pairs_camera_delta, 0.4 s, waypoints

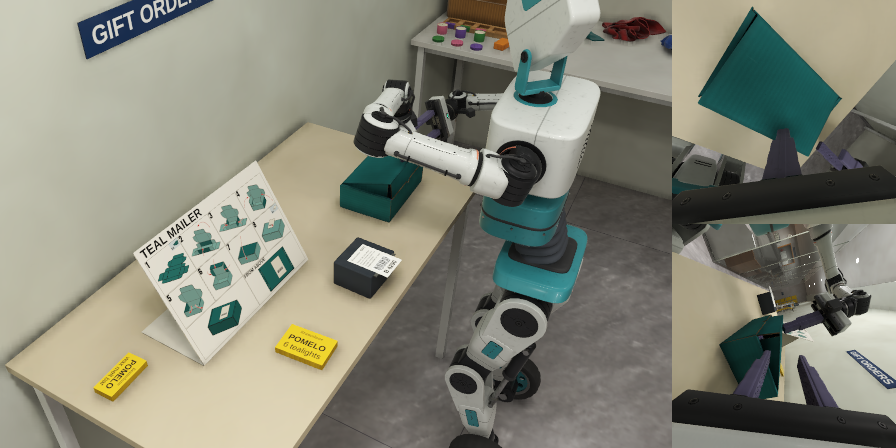R 246 -267 1983, -61 53 -59, -33 -85 -42, 50. L 197 -197 1874, 16 56 82, -31 -76 58, 0. Base. Camera 1135, 0 -79 -62

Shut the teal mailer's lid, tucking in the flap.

R: position x=+44 y=-67 z=+43 rotation rx=-5.6 ry=+5.9 rz=-7.8 grip=+10 | L: position x=-4 y=+32 z=+5 rotation rx=-0.1 ry=-0.1 rz=+0.1 grip=+1 | base forward=+0 left=+0 turn_left=+0.0
